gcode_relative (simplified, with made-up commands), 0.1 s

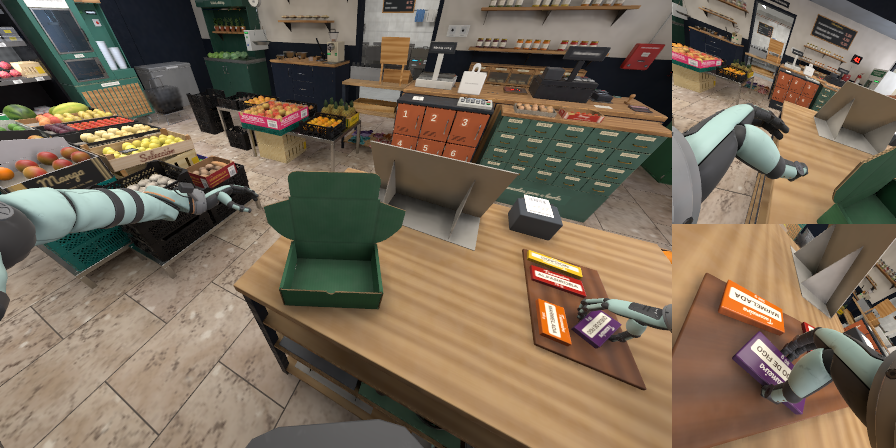R 317 -645 882, 0 0 -100, 91 40 0, 45, tips 13 11 104, 18 68 105, 4 69 105. L 648 202 1035, -9 -90 -42, -99 10 0, 48, tips 13 -9 105, 18 -70 105, 4 -69 105. Base. Camera 124 -7 1418, 74 -5 -67, -6 -100 0

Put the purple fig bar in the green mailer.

T1 G91 G1 X0.0 Y0.0 Z6.9 A0.0 B0.0 C0.0 S29.5
T1 M100 (thumb) 0.1 1.3 -0.1
T1 M100 (index) 0.1 -2.1 -1.2
T1 M100 (middle) 0.1 -2.1 -0.2
T2 G91 G1 X0.0 Y0.0 Z0.0 A0.0 B0.0 C0.0 S48.2
